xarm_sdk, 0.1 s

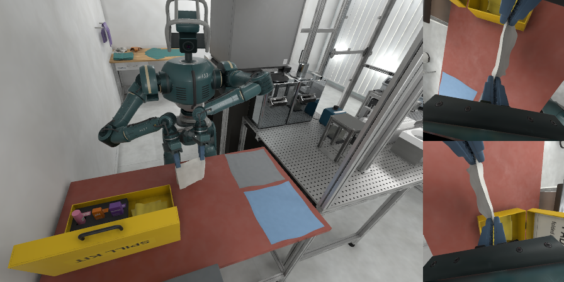R 413 -143 208, 34 8 -94, 93 13 35, 5. L 394 -25 210, 35 -5 -93, -93 -13 -35, 3. Base. Camera 1079 -211 843, -76 26 -60, 30 95 4
right.set_servo_cartesian([413.0, -142.8, 207.5, 159.7, -1.7, 98.8])
right.set_gripper_position(38)
left.set_servo_cartesian([394.2, -25.0, 209.7, -159.7, -5.2, -83.8])
left.set_gripper_position(26)
base.move(0.0, 0.0, 0.0)

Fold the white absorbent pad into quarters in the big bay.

right.set_servo_cartesian([413.0, -143.7, 207.4, 159.7, -1.7, 98.8])
right.set_gripper_position(52)
left.set_servo_cartesian([394.2, -25.7, 209.8, -159.7, -5.2, -83.8])
left.set_gripper_position(0)
base.move(-1.1, -13.0, -0.8)
